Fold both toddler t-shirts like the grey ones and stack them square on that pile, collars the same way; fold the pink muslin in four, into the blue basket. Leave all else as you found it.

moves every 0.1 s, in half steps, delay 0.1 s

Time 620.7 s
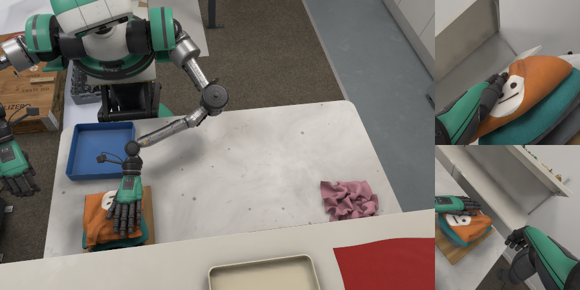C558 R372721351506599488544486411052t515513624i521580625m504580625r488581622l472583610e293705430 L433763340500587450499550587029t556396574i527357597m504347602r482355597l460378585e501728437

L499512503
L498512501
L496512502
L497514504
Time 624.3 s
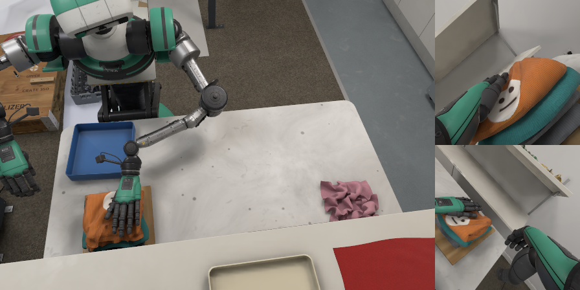C558 R372721351506599488544486411052t515513624i521580625m504580625r488581622l472583610e293705430 L432762340501586450499550586030t556397575i527356597m505347602r482356599l460378585e500728436

L457488494r500498497
L449490495r500497497
L449494495
L451498495
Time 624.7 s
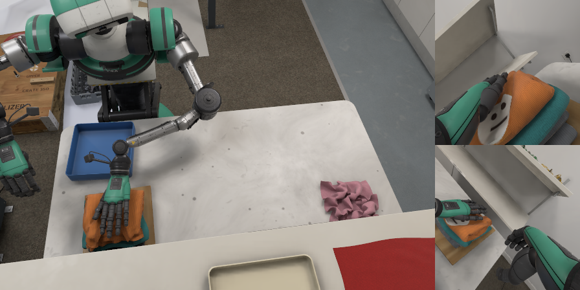C558 R372721351506599488544486411052t515513624i521580625m504580625r488581622l472583610e293705430 L423759338501587451499549587030t556396574i527356597m505347602r483357600l460378585e493728431

L455504493r500498497e470500488
L458508496r500499499e473500489
L461510496r499500500e477504493
L471512498t499499500r500501501e483506497
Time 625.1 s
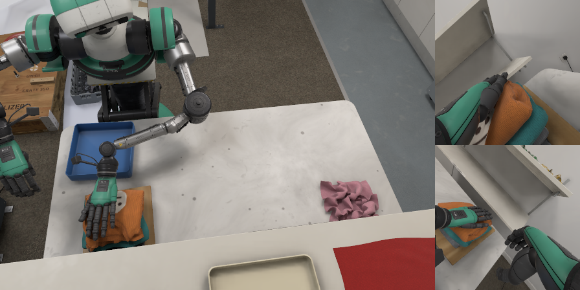C558 R372721351506599488544486411052t515513624i521580625m504580625r488581622l472583610e293705430 L414759337501587451499549587030t556397574i527356597m505347602r483354596l460378585e485728428

L479508499
L487506500
hold
Lt501500500
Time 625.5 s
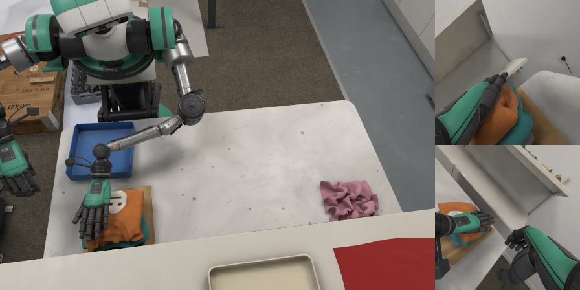C558 R372721351506599488544486411052t515513624i521580625m504580625r488581622l472583610e293705430 L409761336501587451500549587029t556396574i527356597m505347602r482355597l460378585e481729427

hold
hold
L499502503
L499504503t498500500
L498508501
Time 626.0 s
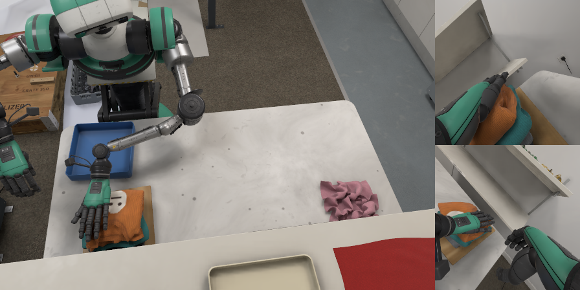C558 R372721351506599488544486411052t515513624i521580625m504580625r488581622l472583610e293705430 L409761336501587451500549587030t557396574i527356597m505347602r482355597l460378585e481729427

L498510501t500500501
L498512501t498499500
L498514501t499499500
L496514502t500499500
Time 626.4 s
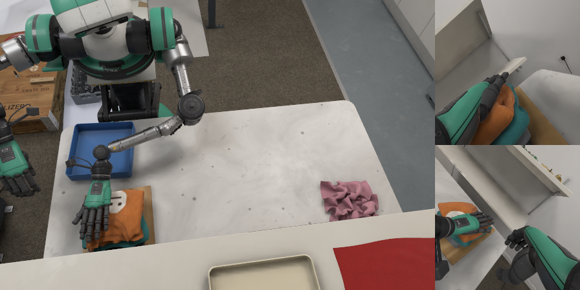C558 R372721351506599488544486411052t515513624i521580625m504580625r488581622l472583610e293705430 L409763336501587451500549587030t557397574i527356597m505347602r482355597l460378585e481730427

L497512504t501500500
L499512503
L498512501
L498512501
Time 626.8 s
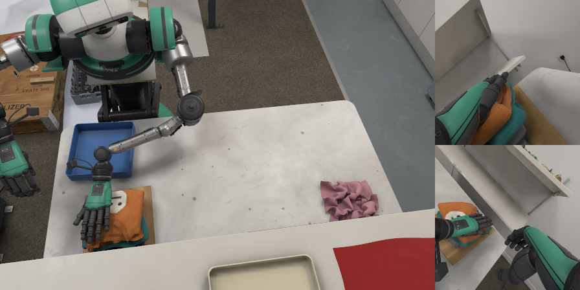C558 R372721351506599488544486411052t515513624i521580625m504580625r488581622l472583610e293705430 L409766336501587451499549587030t557397574i527356597m505347602r482355597l460378585e480731427

L496512502t498499500
L496514502498500501500t497499500
L496514502
L498514501t500500501
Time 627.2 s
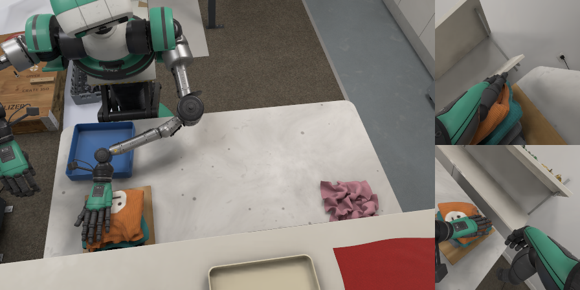C558 R372721351506599488544486411052t515513624i521580625m504580625r488581622l472583610e293705430 L409768336501587450499550587029t555396574i527356597m505347602r482355597l460378585e480732428

L498514501t500500501
L498514501
L498514501t500501500
L499516503t501500500
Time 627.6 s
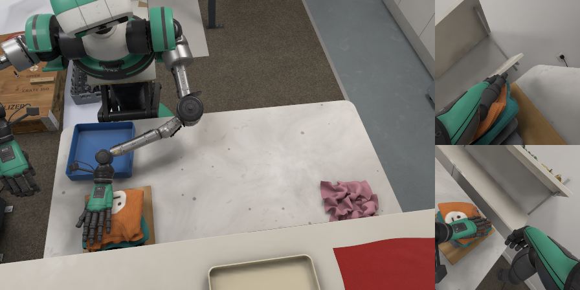C558 R372721351506599488544486411052t515513624i521580625m504580625r488581622l472583610e293705430 L409770336500587450499550587029t555396575i527356597m505347601r482355597l460378585e479733428

L499518503t500500499e507500501
L498520501m500500501
L498522501r500501501
L498502501t501500500
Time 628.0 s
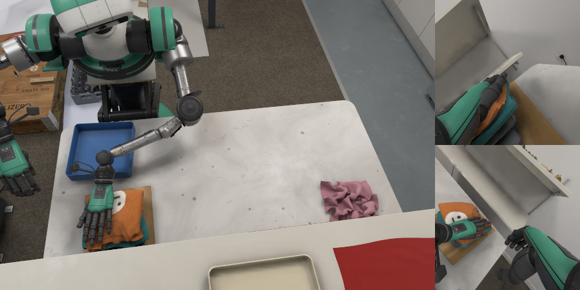C558 R372721351506599488544486411052t515513624i521580625m504580625r488581622l472583610e293705430 L409772336500587450499550587029t554396574i527356597m505346601r482355597l460377585e479733428

Lt502501501
hold
Lt501501501m499500501
hold
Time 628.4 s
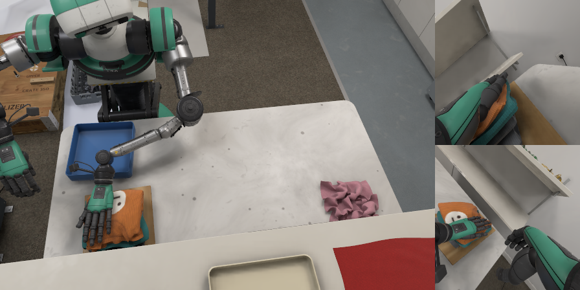C558 R372721351506599488544486411052t515513624i521580625m504580625r488581622l472583610e293705430 L409771336500587450499550587030t555396575i527356597m505346602r482355598l460377585e479733428

hold
hold
L498500501m500500499
L498490501
L498476501t500500499m501501500
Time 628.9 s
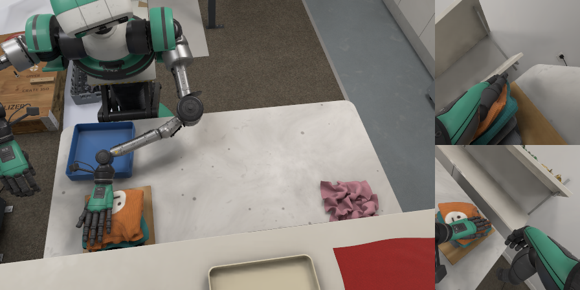C558 R372721351506599488544486411052t515513624i521580625m504580625r488581622l472583610e293705430 L409770336500587450499550587030t556397575i527356597m504346602r482355598l460377585e480733428

L498464501t500499499m501500500
L498454501
L498450501e514476496
L500452500502502499500t499500500e515472495
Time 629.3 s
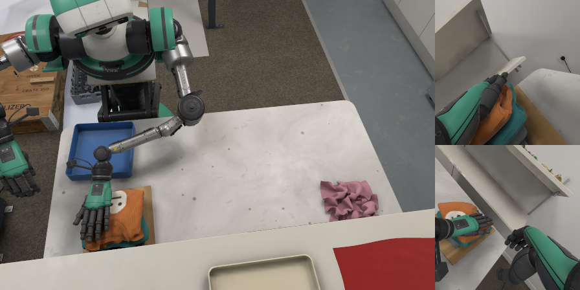C558 R372721351506599488544486411052t515513624i521580625m504580625r488581622l472583610e293705430 L409763336500587450499550587030t556396574i527356597m505347602r482355598l460377585e480731427

L501458502505504497500t500500501e518474496
L506460504510506498500e521474497
L511458504510506498500
L513458505511508499500t501500500
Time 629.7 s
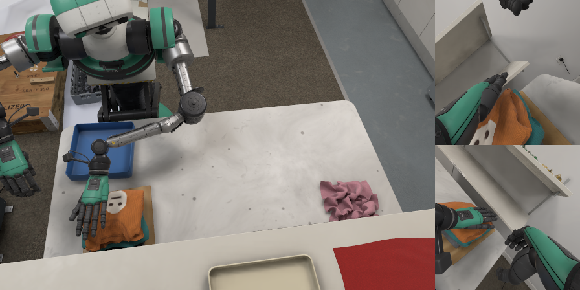C558 R372721351506599488544486411052t515513624i521580625m504580625r488581622l472583610e293705430 L410754336500589454502546589030t556396574i527356597m505346602r482355598l460377585e483725426

L519462507513508498500t499500500
L524462509513506498500
L527462511512506497500t499500500
L532464511512508497500t501500500
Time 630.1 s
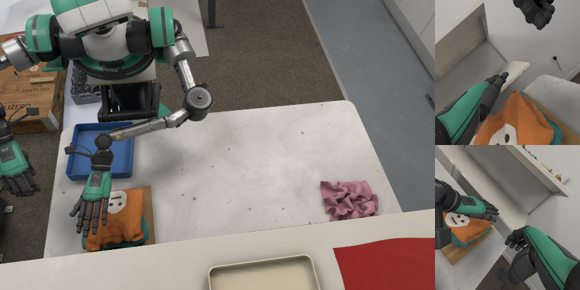C558 R372721351506599488544486411052t515513624i521580625m504580625r488581622l472583610e293705430 L414745338499592461507539592030t557397574i527356597m505346602r482355598l460377585e487719426

L536466511511508499500t498499500
L540468514511506499500t499499500e542476518
L543468515513506498500t499500500
L546470518513508498500
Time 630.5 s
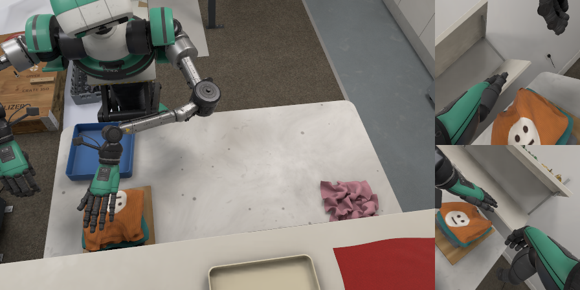C558 R372721351506599488544486411052t515513624i521580625m504580625r488581622l472583610e293705430 L422737341498595469513531594029t555396575i527356597m505346602r482355598l460377585e494714428

L549474519513508498500t501500500
L553474519513506498500t499499500
L556476520513506498500
L553480519510506498500t501500500
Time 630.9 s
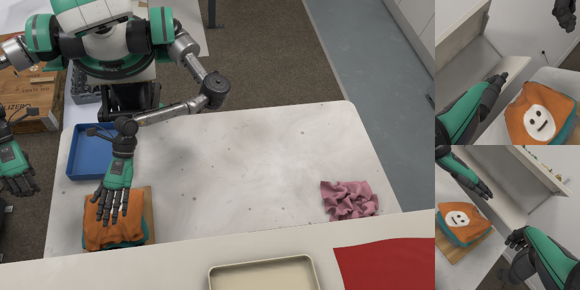C558 R372721351506599488544486411052t515513624i521580625m504580625r488581622l472583610e293705430 L433731345497598478518522596030t556396574i527356597m505346602r482355598l460377585e502710433

L546484518508506498500t498499500
L534488515508504498500t499500500
L522494509506502499500t498499500
L511498504
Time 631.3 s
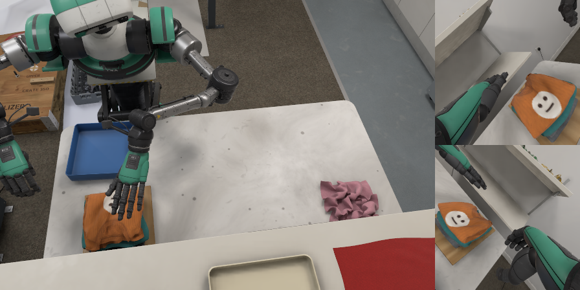C558 R373721351506599488544486411052t515513624i521580625m504580625r488581622l472583610e293705430 L444727349497599485522516596029t555396574i527356597m505346602r482355598l460377585e508709437

Lt501500500
Lt501501500
Lt499500500
Lt497499500
Lt494498500
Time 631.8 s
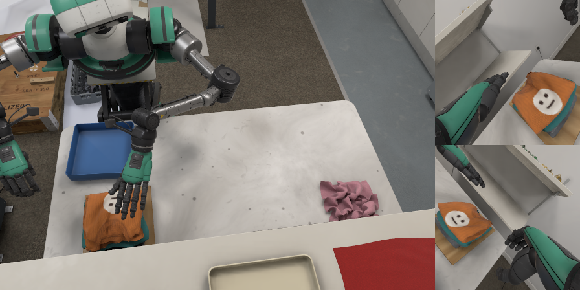C558 R372721351506599488544486411052t515513624i521580625m504580625r488581622l472583610e293705430 L446727349497599486523514596030t556396574i527356597m505346602r482355598l460377585e508708438

Lt498499500
L495502504t502501500
hold
hold
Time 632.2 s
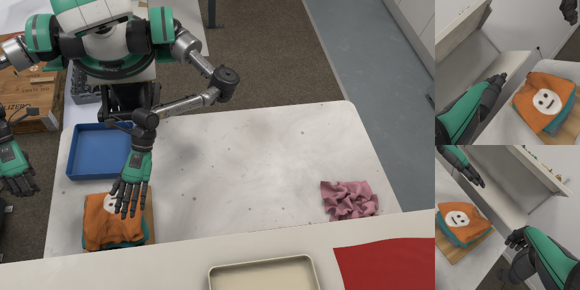C558 R372721351506599488544486411052t515513624i521580625m504580625r488581622l472583610e293705430 L445727349497599486523514596029t554395574i527356597m505346602r482355598l460377585e508708438

L498500501
hold
Lt504502501i500502502m500501501
Lt519519511i498510510m500507506r500502502
Lt522547530i496520518m499519516r502511510l502502504
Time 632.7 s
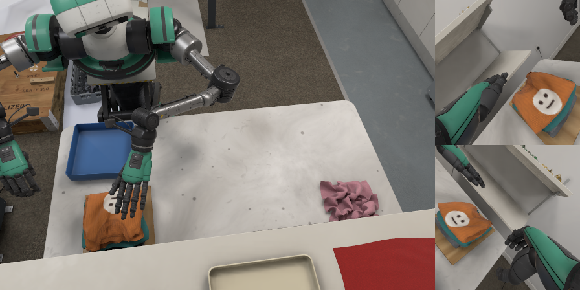C558 R372721351506599488544486411052t515513624i521580625m504580625r488581622l472583610e293705430 L445727349497599486523514596030t557397575i527358598m505347602r482356598l460377585e508708438

Lt501576544i495527521m499528518r503517514l505507509
Lt458591541i496526517m499536517r504532520l509514514
Lt445574523r503526514l509515513
Lt455540507i499511505m500516504r502518508
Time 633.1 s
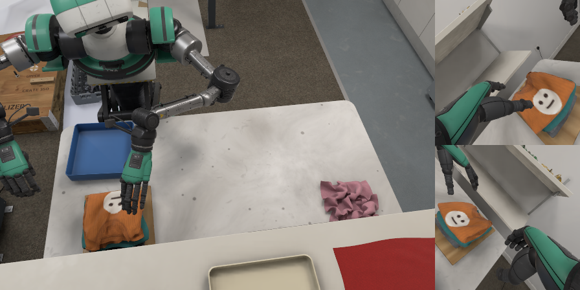C558 R372721351506599488544486411052t515513624i521580625m504580625r488581622l472583610e293705430 L445727349497599486523514596082t552481624i522387621m504382623r486380616l467387596e508708438

Lt480520497m500508501r501508503l503506504
Lt490509498
Lt494505498 B500501500
Lt495502499 B500506501
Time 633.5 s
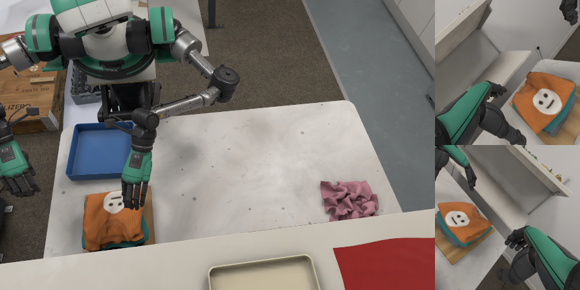C558 R372721351506599488544486411052t515513624i521580625m504580625r488581622l472583610e293705430 L445727349497599486523514596096t519512623i521394624m504393625r487393622l471396602e508708438

B500512502
B500519502
B501525503
B501531504
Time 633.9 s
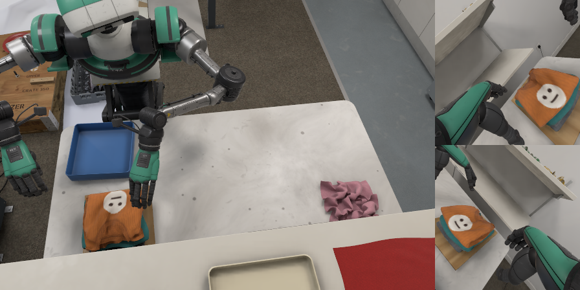C558 R379721351506599488545486412052t515513624i521580625m504580625r488581622l472583610e299705430 L452727350497599486522514596096t515512623i521394624m504394625r487393622l472396602e514708439

B500536504
B500542504
B500547506
B499552507
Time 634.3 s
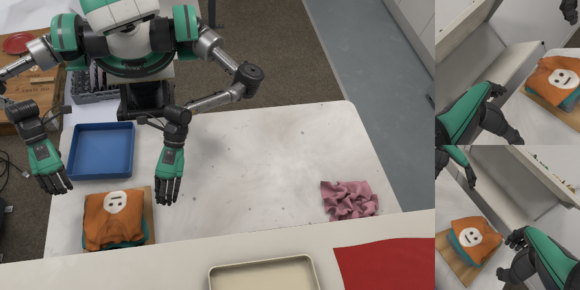C558 R398721354507599487546486412052t515513624i521580625m504580625r488581622l472583610e315705430 L471726354498599486521515597096t515512623i521394624m504394625r487393622l472396602e530709442

R503510488 B500556506
B501560507
B501564508
B501567508
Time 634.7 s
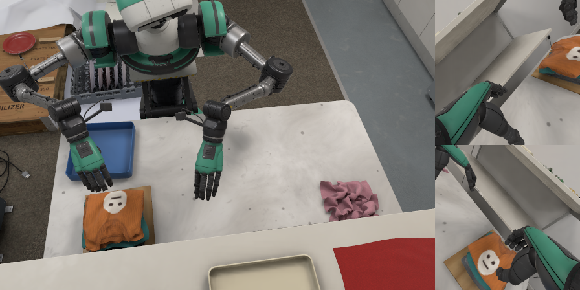C558 R427722356507599488548486414052t515513624i521580625m504580625r488581622l472583610e342705430 L499727357498599486518514597096t515512623i521394624m504394625r487393622l472396602e555709447

B500569508
B499570508
B500571509
B502572511
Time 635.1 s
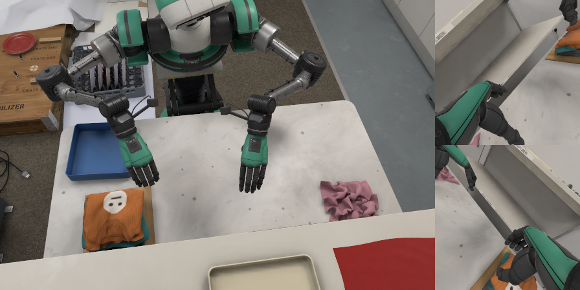C558 R459722361507599488550486415052t515513624i521580625m504580625r488581622l472583610e374705433 L532727364498599486516514598096t515512623i521394624m504394625r487393622l472396602e586709456

B503573511
B503572511
B503571510
B502569509
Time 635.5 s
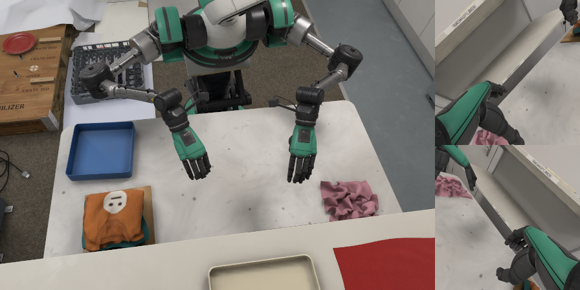C558 R496722366507599488553486416052t515513624i521580625m504580625r488581622l473583610e408705436 L569727372498599486513514598096t515512623i521394624m504394625r487393622l472396602e620709466

B501566508
B501563508
B501561508
B501557508
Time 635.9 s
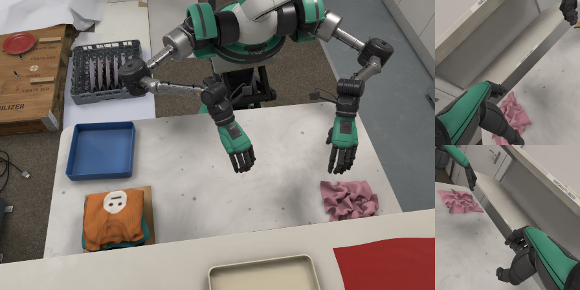C558 R528722372508599488555486418052t515513624i521580625m504580625r488581622l473583610e438705439 L600727380499599486511514598096t515512623i521394624m504394625r487393622l472396602e649709475

B501552507
B501547506
B500542505
B500537505
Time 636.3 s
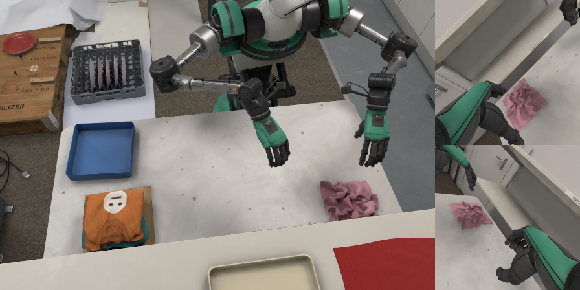C558 R553722377508599489557486419052t515513624i521580625m504580625r488581622l473583610e463705443 L625727386499599486509514599096t515512623i521394624m504394625r487393622l472396602e673709483

B501531504
B501525503
B500519503
B500513502
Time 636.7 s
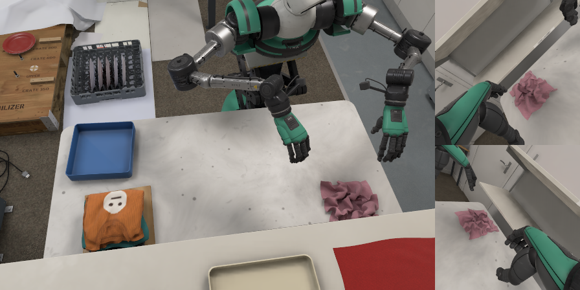C558 R568722381508599489558486419052t515513624i521580625m504580625r488581622l473583610e479705445 L640727391499599486507514599096t515512623i521394624m504394625r487393622l472396602e689709488

hold
hold
hold
hold
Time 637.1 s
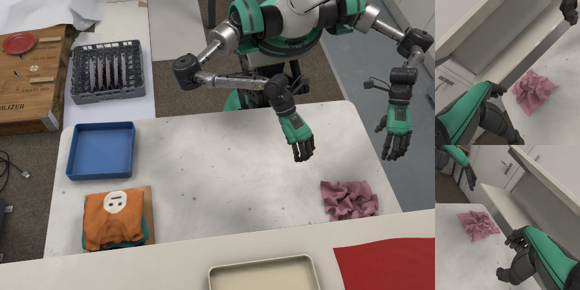C558 R569722381508599489558486420052t515513624i521580625m504580625r488581622l473583610e481705446 L641727391499599486507514599096t515512623i521394624m504394625r487393622l472396602e690709489

hold
hold
hold
hold
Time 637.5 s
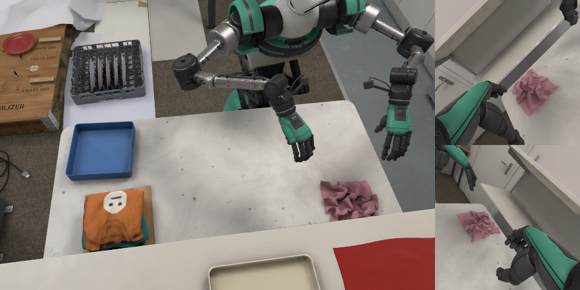C558 R569722381508599489558486420052t515513624i521580625m504580625r488581622l473583610e481705446 L641727391499599486507514599096t515512623i521394624m504394625r487393622l472396602e690709489

R508504498t500504500i500496500m500496500r500496500l500497500 L501504497t500493502i500503501m500504500r500504500l500502502
R519510498501500502500t500505500i500495500m500495500r500495500l500496500 L501512493502500499500t500487502i500509501m500509500r500509500l501507504
R533520495503500501500t500505500i500495500m500495500r500495500 L502522486504500500500t500485501i500511501m500512500r500512500l501509505
R543528493503500501500i500498500m500499500r500497500l500497500 L501530479i500512500m500512500r500511500l501509504
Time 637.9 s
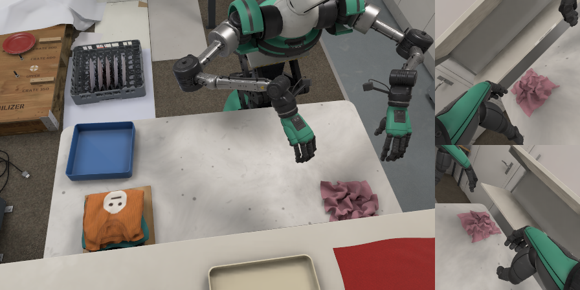C558 R572723381507599489558487419045t515517624i521576625m504576625r488577622l473580610e482705445 L641729390500599487507513599089t515505624i521401626m504400625r487400622l472400605e690709489

R551538491504502503500t501510498i500495499m500498499 L500536478504498500500i500511500m500512500r500512500l500510504
R556542491504502503500t500501500i500499500m500499500l500498500 L502540477504498500500i500511500m500512500r500512500l500509502
R555544490504500503500t501506499i500496499m500497499 L502542477504500500500t500499498i500512500m500512500r500512500l500510501
R550546489504500503500t500496501i500502501m500500501 L503544479506500499500t500494500i500511500m500512500r500512500l500512500
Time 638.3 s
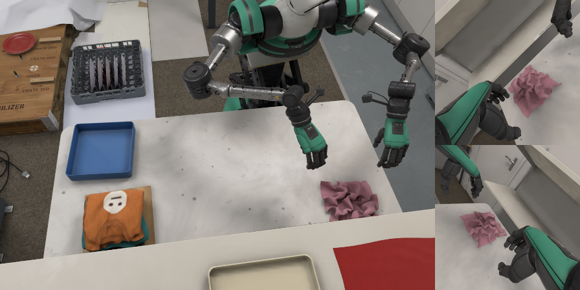C558 R583732379506600492558491419037t515522624i521573625m504574625r488575622l472577609e491708439 L642737385499600490507510599065t515496625i521415626m504415626r487415622l473413609e687712486

R548550488504502503500 L500544480506498499500t500488500i500505500m500505500r500505500l500505500
R545550488504502503500 L500544482504498500500t500489500i500505500m500505500r500505500l500505500
R542550487504500503500e541510485 L500542482504498500500t500491500
R540552486504500503500 L500544482504500498500t500496499i500507499m500505499l500503500
